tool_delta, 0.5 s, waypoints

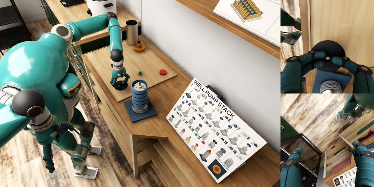R -276 595 283, 0 100 -1, 10 1 99, 126, tips 0 -75 146, 12 74 147, -12 74 147. L -131 863 829, 1 100 -1, 84 0 55, 14, tips 0 19 129, 12 -11 131, -12 -13 130. Base. Camera 1730, 0 75 66, 100 1 0

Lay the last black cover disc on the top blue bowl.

R500500500 L428510358501500482486t500497499i500503498m500503499 B500500500
